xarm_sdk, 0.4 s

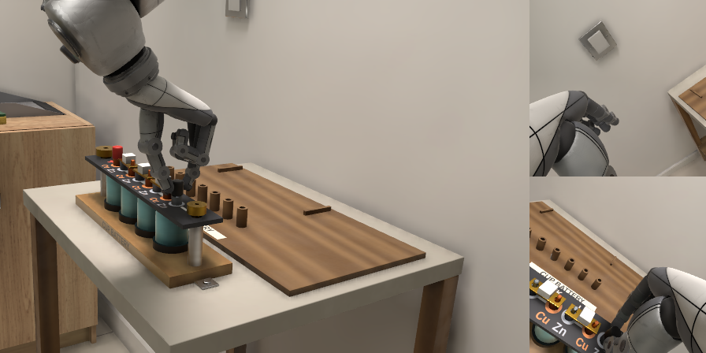R 468 -210 111, 3 0 -100, 100 -1 3, 3, tips 17 38 134, 17 65 135, 7 49 68, -11 46 60. L 540 342 305, 0 0 -100, -100 0 0, 104, tips 9 10 133, 25 -112 135, 6 -113 135, -11 -113 131. Base. Camera 111 -868 343, 58 76 -28, 81 -59 7
right.set_servo_cartesian([467.6, -209.9, 111.0, 178.1, 0.3, 89.3])
right.set_gripper_position(21)
right.move_thumb(16.5, 38.2, 133.9)
right.move_index(17.0, 65.3, 134.9)
right.move_middle(6.7, 48.5, 67.9)
right.move_ring(-10.9, 46.2, 60.1)
left.set_servo_cartesian([539.7, 341.9, 305.0, 179.9, 0.0, -90.0])
left.set_gripper_position(850)
left.move_thumb(8.8, 10.0, 133.1)
left.move_index(24.9, -112.4, 134.9)
left.move_middle(6.5, -112.6, 135.3)
left.move_ring(-11.3, -113.2, 131.3)
base.move(0.0, 0.0, 0.0)

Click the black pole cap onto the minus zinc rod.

right.set_servo_cartesian([467.4, -209.5, 111.0, 178.1, 0.2, 89.3])
right.set_gripper_position(39)
right.move_thumb(16.4, 36.5, 134.0)
right.move_index(16.9, 67.4, 135.1)
right.move_middle(6.6, 48.5, 67.8)
right.move_ring(-10.9, 46.3, 60.0)
left.set_servo_cartesian([539.6, 341.8, 305.0, 179.9, 0.0, -90.0])
